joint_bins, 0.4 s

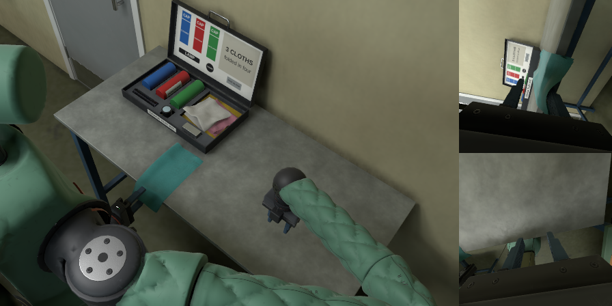R joints 96 67 -121 129 75 -68 65, 548 -321 200, -1 1 -100, 0 -100 -1, 46. L joints 21 45 -99 118 -74 -94 18, 418 147 22, 100 5 0, 0 0 -100, 46. Torso joints 886. Base. Camera -34 -569 1317, 49 37 -79, 64 -77 3

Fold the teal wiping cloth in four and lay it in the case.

128 128 128 128 128 128 128 106 127 128 128 126 128 128 129 84 128 128 128 128
